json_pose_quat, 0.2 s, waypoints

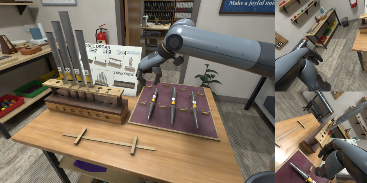R 551 -291 207, 16 -19 -97, 63 78 -5, 30, tips 17 23 124, 26 70 124, 6 70 125, -13 41 66. L 458 442 288, 1 0 -100, -95 -31 -1, 68, tips 17 -4 124, 27 -89 125, 6 -89 125, -13 -40 66. Base. Head -25 33. Camera 131 -38 474, 76 -36 -54, -43 -90 0
{"right": {"position": [0.551, -0.291, 0.207], "rotation": [0.108, 0.326, 0.937, -0.066], "gripper": 0.030, "thumb": [0.017, 0.023, 0.124], "index": [0.026, 0.070, 0.124], "middle": [0.006, 0.070, 0.125], "ring": [-0.013, 0.041, 0.066]}, "left": {"position": [0.458, 0.442, 0.288], "rotation": [0.003, -0.810, 0.587, -0.005], "gripper": 0.068, "thumb": [0.017, -0.004, 0.124], "index": [0.027, -0.089, 0.125], "middle": [0.006, -0.089, 0.125], "ring": [-0.013, -0.040, 0.066]}, "base": [0.000, 0.000, 0.000], "head": [-0.441, 0.572]}

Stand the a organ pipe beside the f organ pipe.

{"right": {"position": [0.543, -0.344, 0.190], "rotation": [0.045, 0.332, 0.942, -0.034], "thumb": [0.017, 0.024, 0.124], "index": [0.026, 0.071, 0.125]}, "left": {"index": [0.028, -0.090, 0.125], "middle": [0.006, -0.090, 0.125]}, "head": [-0.438, 0.574]}
